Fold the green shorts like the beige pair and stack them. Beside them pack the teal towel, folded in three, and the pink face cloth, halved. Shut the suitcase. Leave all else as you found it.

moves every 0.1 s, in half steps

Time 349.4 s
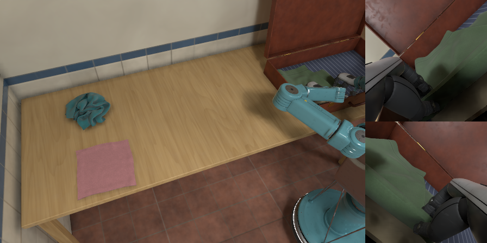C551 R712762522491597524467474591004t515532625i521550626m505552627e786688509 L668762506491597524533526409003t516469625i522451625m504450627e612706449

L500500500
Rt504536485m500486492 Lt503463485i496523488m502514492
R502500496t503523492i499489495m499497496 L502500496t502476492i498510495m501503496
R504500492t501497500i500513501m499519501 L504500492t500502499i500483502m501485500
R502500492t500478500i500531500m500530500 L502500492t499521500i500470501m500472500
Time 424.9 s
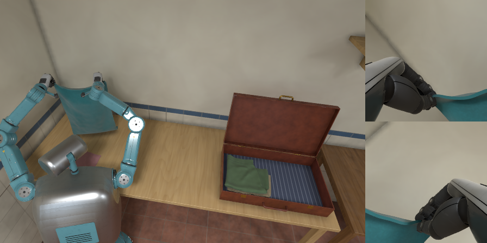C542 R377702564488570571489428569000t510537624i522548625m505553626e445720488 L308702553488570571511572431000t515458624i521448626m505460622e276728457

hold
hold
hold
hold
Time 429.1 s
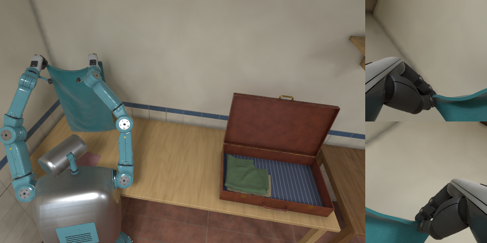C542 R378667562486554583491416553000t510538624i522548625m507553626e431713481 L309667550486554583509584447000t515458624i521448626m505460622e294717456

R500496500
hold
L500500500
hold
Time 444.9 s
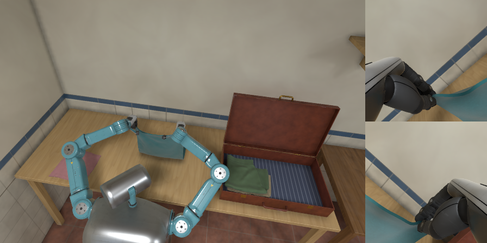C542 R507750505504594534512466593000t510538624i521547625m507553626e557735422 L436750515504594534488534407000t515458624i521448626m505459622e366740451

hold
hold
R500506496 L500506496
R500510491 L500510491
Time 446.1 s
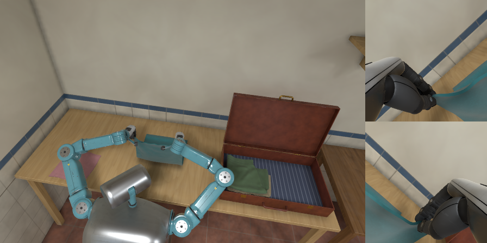C542 R506762495504595532512468594000t510538624i521547625m507553626e563739419 L434762504504595531487532406000t515458624i521448626m505459622e360744451

R498536474 L496536475496500500500
R497536472496500500500 L496536475e486508496
R497536472496500500500 L497536472496500500500e487502493
R497536472494500501500 L497536472494500501500e489506497
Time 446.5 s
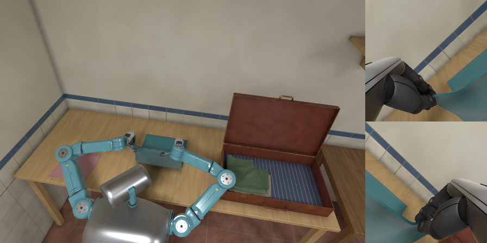C542 R505771488504596529513471595000t510538624i521547625m507553626e566742418 L433771498504596529487529405000t515458624i521448626m505459622e357746450

R497536472492500502500 L497536472492500502500
R497536472494500501500 L497536472492500502500
R498538474494500501500 L496538475494500501500
R497538477494500501500 L497538477494500501500
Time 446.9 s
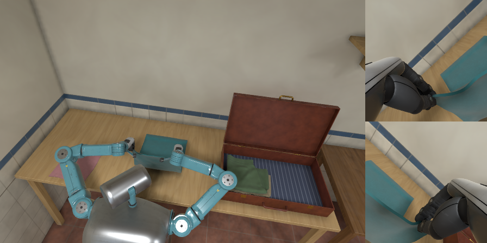C542 R505779482503597524513476596000t509538624i521547625m507553626e568744417 L433779492503597524487524404000t515457624i521448626m505459622e355749450

R496538480493500499500 L498538479492500502500
R497538481491500500500 L497540481491500500500
R499542485489500501500 L497542486491500500500
R500544491488500502500 L499544489489500501500
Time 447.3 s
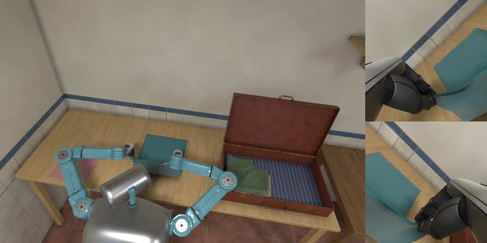C542 R504788478503598518513482597000t509538624i521547625m507553626e568747418 L432788488503598518487518403000t515457624i521448626m505459622e354752451

R500544496488500502500e498508505 L500544496486500503500
R499544498486500503500 L499544498486500503500e500510504
R501538506488500502500 L501540506488500502500
R501536515488500502500 L502534517489500501500
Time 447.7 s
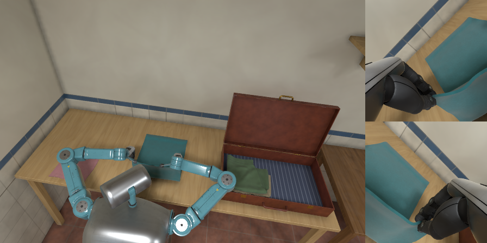C542 R504797478501600508514492599000t509538624i521547624m507553626e568749420 L432797488501600508486509401000t515457624i521448626m505459622e355755452

R503534528489500501500 L503534528489500501500
R505532536489500501500 L505532536489500501500
R505530540489500501500 L505530540489500501500
R505530540491500500500 L505528540491500500500
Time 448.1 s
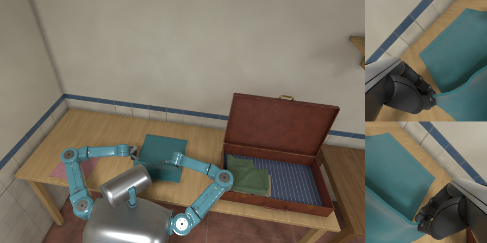C542 R505804486500600500514500599000t509538624i521547624m507553626e566753424 L433804496500600500486500401000t515457624i521448626m505459622e357759454

R504528538492500502500 L504528538491500500500
R506526537492500502500 L506528537491500500500
R506526537492500502500 L506526537492500502500
R504526538491500500500 L504526538492500502500
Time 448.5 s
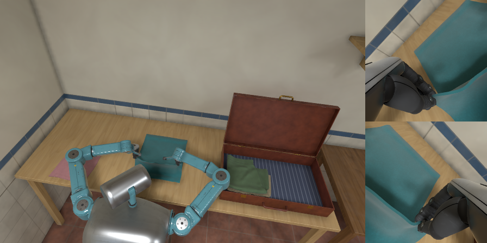C542 R506810494499600493514507599000t509539624i521547624m507553626e563756428 L434810504499600493486493401000t515457624i521448626m505459622e361762457

R504526538491500500500 L504524538491500500500e522506511
R504524538492500502500 L504524538491500500500
R507526539492500502500 L504524538492500502500
R504526538492500502500 L506528537492500502500
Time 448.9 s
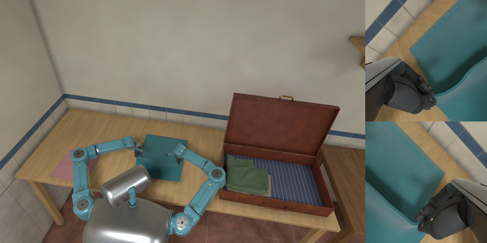C542 R507815502498599486513514598000t509539624i521546624m507553626e559759433 L435815512498599486486486402000t515457624i521448626m505459622e367764460

R504528538491500500500 L504528538491500500500
R505528536491500500500t510533484 L504528537491500500500
R505528536489500501500 L505528536489500501500
R505528536490500503500 L505528536489500501500
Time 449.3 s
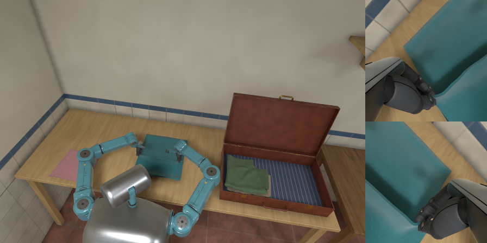C542 R508821508497598479513521597000t509539623i521546624m507553626e553763438 L436820518497598479486479403000t515457624i521448626m505459622e374768463

R503526532492500502500 L503526532492500502500
R502522526493500499500 L502522526494500501500
R503516519494500501500 L503516519494500501500
R503512514 L503512514
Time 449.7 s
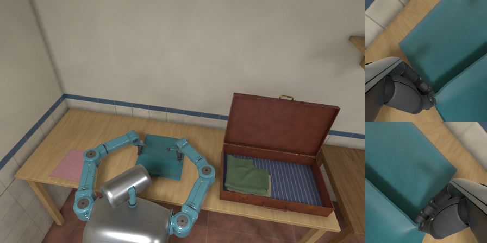C542 R509825514496596473513527595000t509540623i521543623m507553626e547767441 L437825524496596473487473405000t515457624i521448626m505459622e381771464

R502506508
L499502503
hold
hold
hold
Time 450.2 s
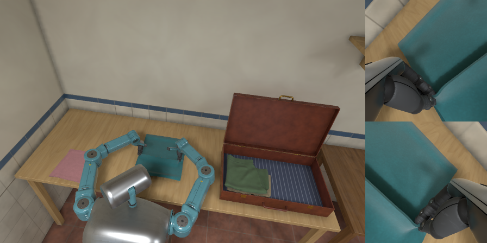C542 R509826515496596473513527595000t509540623i521542623m507553626e546767442 L437826525496596473487473405000t515457624i521448626m505459622e382771465

hold
R501502506 L501502506
R503506514 L500506513
R502508517 L502508517
R502508517 L502506517
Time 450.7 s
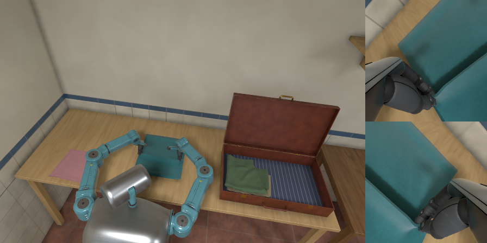C542 R510827517496596473513527595000t509540623i521542623m507553626e544768443 L437827527496596473487473405000t515457624i521448626m505459622e384772465

R501506515 L502506517
R501506515 L501506515
R502506517 L501508515
R501506515 L501506515
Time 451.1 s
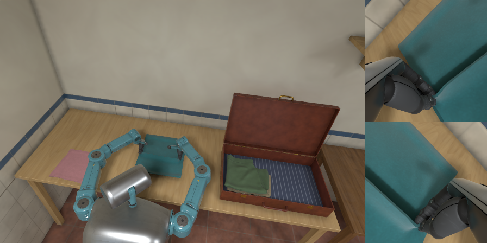C542 R510828521496596473513527595000t509540623i521542623m507553626e540770445 L438828530496596473487473405000t515457624i521448626m505459622e388773465

R503504510 L501504511
R502502504
hold
hold
hold
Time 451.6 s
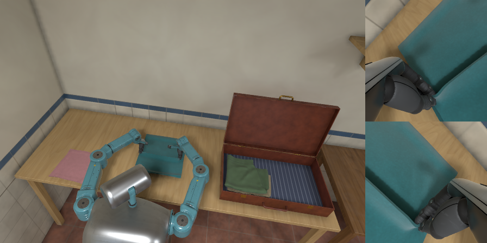C542 R510829522496596473513527595000t509540623i521542623m507553626e539770445 L438829532496596473487473405000t515457624i521448626m505459622e389774465

R501500502t510529486i498487492m498489494 L501500502t504472485i497523489m500502498
R501500506t508512495i500503500m498500498 L501500506t502490494i499507496m499488502
Rt507489501i501523504m498515500 Lt500513500i500485501m499473504
Rt507480501i501532504m500520500 Lt500522501i499478499m499473504
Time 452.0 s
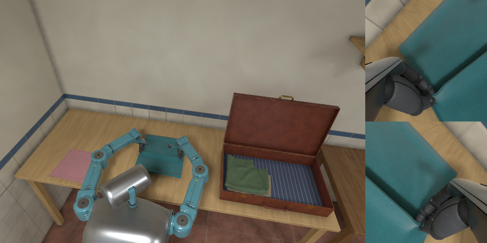C542 R510829523496596473513527595000t509540622i521548624m504558625e538771445 L438829533496596473487473405000t515458622i522445626m504449623e390774466

Rt507476502i499526502m500519500 Lt500527502i499478499m500482502
Rt502485501i499515499m500509500 Lt500516501i499488499m500489500
R501498506502500499500t500495500i500504499 L501498506502500499500t500506500i500497500
R501496511504500498500t499500500 L501496511504500500500t501500500
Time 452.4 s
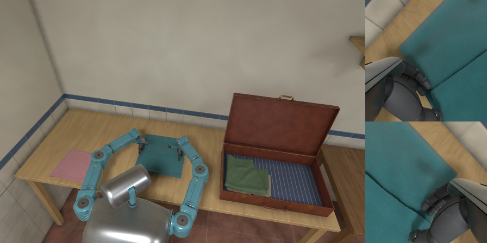C542 R510829523496596473513527595042t516518625i521575625m504575625e538771445 L438829533497596473487473405041t515482624i521425625m504427625e391774466

R501496515506500499500 L503496514506500499500t500499500
R502494517506500499500 L502494517506500499500
R502492517509500500500 L504492516509500500500
R503488514511500499500 L506488515511500499500
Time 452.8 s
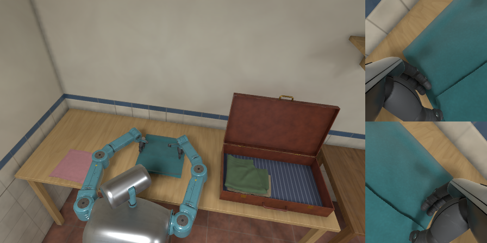C542 R511828527497598478513522597041t515519624i521575625m504575625e537770446 L439828537497598478487478403040t515481624i521426626m504426625e392774466

R507486512512500498500 L505486513512500498500
R504486512512500498500 L506486511512500498500e490486498
R503486510512500498500 L505486509512500498500e488486499
R502484508512500498500 L506482506512500498500
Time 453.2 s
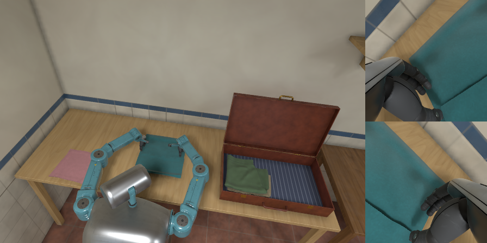C542 R512825529498599486513514598041t515519624i521575625m504575625e539769445 L440825539498599486486486402040t515481624i521426626m504426625e390771465

R503482505512500498500 L505482504512500498500
R502480504513500500500 L506482503512500498500
R503482501511500499500 L505484502511500499500
R501486502509500500500 L505486502508500498500
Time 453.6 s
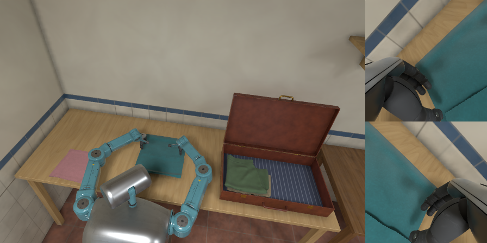C542 R512821531500600496513504599041t515519624i521575625m504575625e543767443 L441821540499600496486496401040t515481624i521426626m504426625e387770465

R501490502506500499500 L503488501506500499500
R500492500504500500500 L502490499506500499500
hold
L500500500
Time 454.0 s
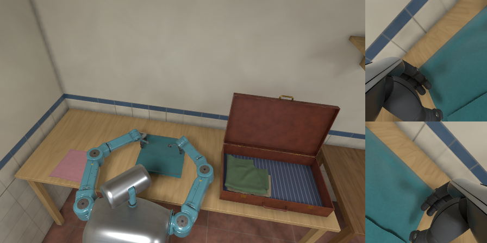C542 R512819531500600500513500599041t515519624i521575625m504575625e544766442 L442819541500600500486500401040t515481624i521426626m504426625e385769465

hold
hold
B501500500
B509499500
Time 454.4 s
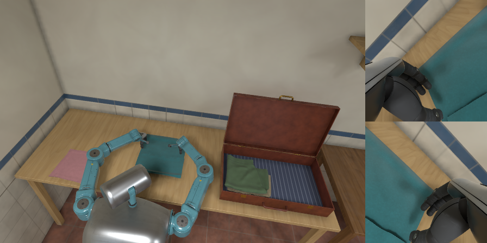C542 R512819531500600500514500599041t515519624i521575625m504575625e544766443 L442819541500600500486500401040t515481624i521426626m504426625e386769465

B522498500
B537497499
B549496499
B554495499
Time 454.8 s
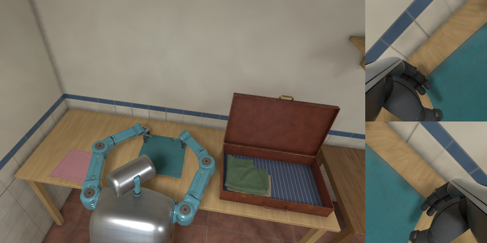C542 R516819545500600500514500599041t515519624i521575625m504575625e548766457 L445819555500600500486500401040t515481624i521426626m504426625e389769480

B554495499
B548496499
B538497500
B524498500
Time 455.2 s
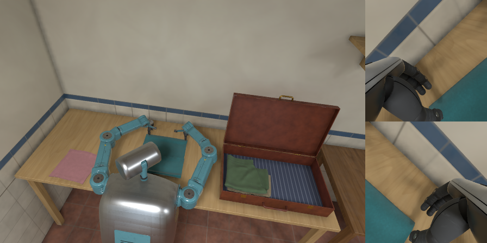C542 R521819568500600499514501599041t515519624i521575625m504575625e553766478 L451819578500600500486500401040t515481624i521426626m504426625e394769501

hold
R500496496502500499500
hold
hold
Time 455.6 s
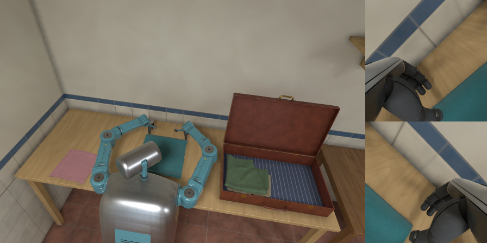C542 R521819568500600500514500599041t515519624i521575625m504575625e553766479 L451819578500600500486500401040t515481624i521426626m504426625e394769503

hold
hold
hold
hold
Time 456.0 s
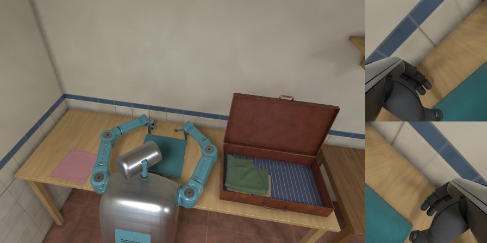C542 R521819568500600500514500599041t515519624i521575625m504575625e553766479 L451819578500600500486500401040t515481624i521426626m504426625e394769503

hold
R498502501 L498502501
R496506502 L496506502
R493512504498500501500 L496512505498500501500
R493516504 L494516506
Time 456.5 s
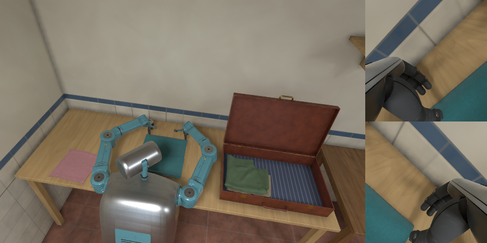C542 R521820568500600500514500599041t515519624i521575625m504575625e552767480 L450820579500600500486500401040t515481624i521426626m504426625e395770503

R490518503497500499500 L494518506497500499500
R491520505497500499500 L492520506
R491522505 L494522506498500501500
R493522504498500501500 L493522504496498502500
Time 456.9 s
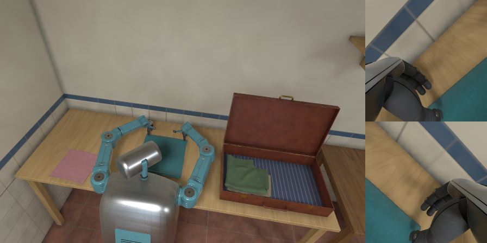C542 R519825569500600498514502599041t515519624i521575625m504575625e550769481 L449825580500600498486498401040t515481624i521426626m504426625e395772503

R495522503498500501500 L495522503
R496522502497498499500 L497522504497500499500
R498524501 L499524503
R500522500498500501500 L502522499
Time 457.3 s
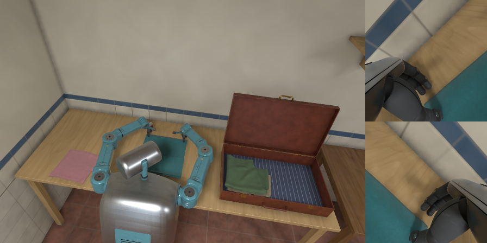C542 R518830570500600496513504599041t515519624i521575625m504575625e548771482 L448829580500600496486496401040t515481624i521426626m504426625e396775503

R500520500 L500520500
R500518500 L500518500
R500514500 L500514500
R500510500 L500510500
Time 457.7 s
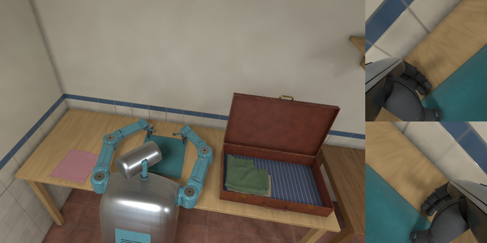C542 R518833570499600496513504599041t515519624i521575625m504575625e547773482 L448833580500600496486496401040t515481624i521426626m504426625e397777503

hold
hold
R502504499t500503500i500497500m500497500 L499506498t500497500i500504500m500503500
R500504496t500505500i500495500m500495500 L498506496t500495500i500506500m500505500
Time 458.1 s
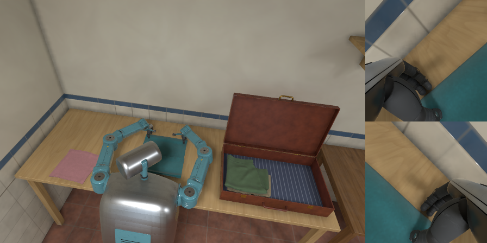C542 R518833569499600496513504599039t515520624i521574625m504574625e547773482 L448833580500600496486496401038t515480624i521426626m504427625e397777503

R500506496i500495500m500495500 L497506495i500506500m500505500
R500506496t500504500i500495500m500495500 L500506496t500496500i500506500m500505500
R500506496t500504500i500495500m500495500 L500506496t500496500i500506500m500505500
R500506496t500504500i500495500m500495500 L497506495i500506500m500506500
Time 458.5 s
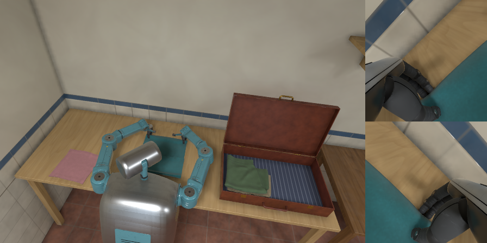C542 R518833568499600496513504599029t515524624i521568625m504568625e548773482 L448833579500600496486496401027t514475624i521434626m504433626e395777503

R502506495t500504500i500495500m500495500 L497506495t501496500i500506500m500506500
R501506493t500505500i500494500m500494500 L497506495t501496500i500507499m500506499
R501506493t500505500i500494500m500494500 L497506495t500496500i500507499m500506499
R502506495t501505500i500494500m500494500 L497506495t500496500i500506500m500506500
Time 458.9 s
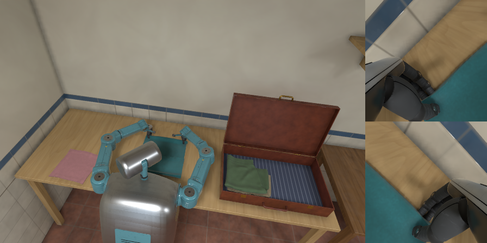C542 R518833567499600496513504599019t515528625i521562626m504562626e550773481 L448833577500600496486496401014t515471624i521442626m504441625e394777503

R502506495t501505500i500493499m500493499 L498506496t500496500i500505500
R502506495t500506500i500493499m500493499 L498506496t500496500i500506499m500505500
R502506495t500506499i500493499m500493499 L497508495t500495500i500508499m500506500
R502508495t500507500i500494500m500494500 L497508495t501495500m500506500
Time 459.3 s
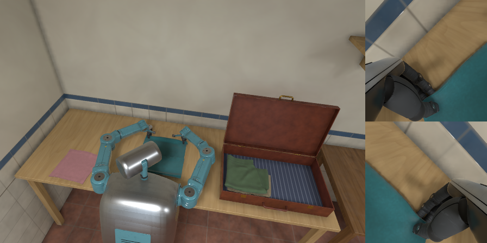C542 R517833566499600496513504599008t515532625i522556626m504555626e551772481 L448833576500600496486497401008t515468625i522445627m504446626e393777503

Rt500507500i499494500m500494500 Lt501499500i499503499m500506499
Rt500502499i499493498m500493499 L495508498t501492498i499507498m501504498
R502508499t500505498i499494498m500497498 Lt502478493i498516494m501508496
Rt502518494i499487495m501493496 Lt504467486i498524489m501511493
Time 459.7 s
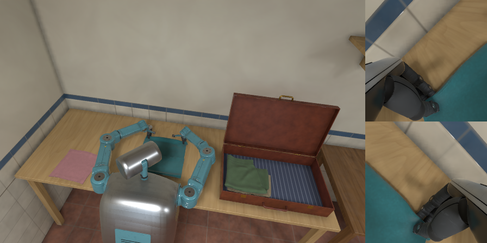C542 R517833566499600496513504599006t515532625i521553626m504552626e551772481 L448833576500600496486497401005t515468625i521448626m504448626e392777502

Rt503531489i498480492m501490495 Lt504464483i497525487m501513492
Rt505539483i497475488m501487493 L496508500t505464484m502513493
hold
Li497524488
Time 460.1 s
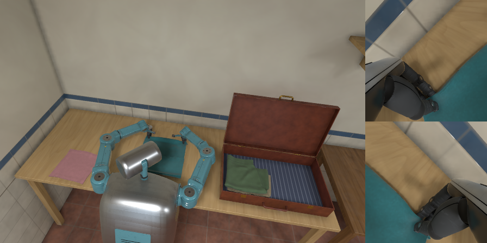C542 R517833566499600496513504599001t514535625i522551626m503551626e551772481 L448833576500600496486496401002t515466625i522449626m501449626e392777502

Rt505537482i497476488m502487493 Lt505464483
Li496525487m504513493
hold
hold
R504500498502500499500t505538482i497475487m504487493 L497500499i496525487
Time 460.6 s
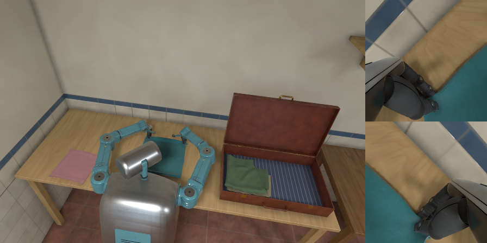C542 R517833566499600496513504599001t514535625i521551626m501551626e551772481 L448833576500600496486496401002t515466625i522449626m501450626e392777502

R501492497 L498492496501500502500e496486500
R500482496504500498500 L500480496504500500500
R498470492506500499500 L501468493506500499500
R496460488509500500500i497476488 L500460487509500500500
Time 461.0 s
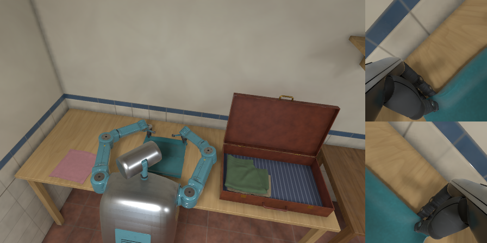C542 R517829565500600499514501599001t514535625i521550626m501551626e553770480 L448829575500600499486499401002t515466625i522449626m501450626e390774502

R496456484509500500500 L500456482509500500500
R498454479511500499500 L497454477511500499500
R497456472511500499500 L498456474511500499500
R496458471511500499500 L496458471511500499500
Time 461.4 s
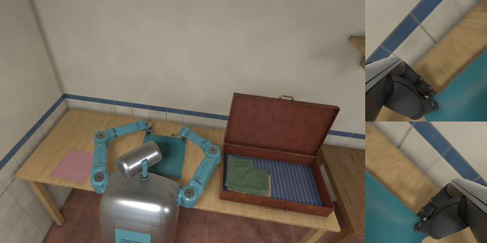C542 R516819561501600507514493599000t514535625i521550626m501551626e559764476 L447819571501600507486507401002t515466625i522449626m501449626e384769501

R496458471511500499500 L496460471510500497500
R494462467510500497500 L495462469510500497500e468476487
R495464464510500497500 L495464464511500499500
R496466462511500499500 L496466462511500499500
